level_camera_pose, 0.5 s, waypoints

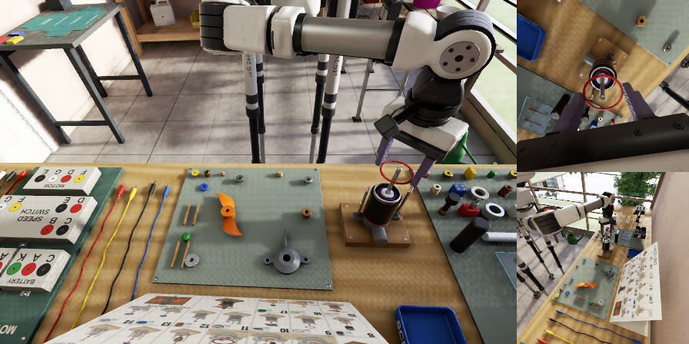R 238 378 338, 0 100 0, -66 0 75, 60. Base. Camera 582, -4 74 67, 100 6 0
R560594335500600500434500575060 B500500500

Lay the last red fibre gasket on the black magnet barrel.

R560608335500600500434500575058
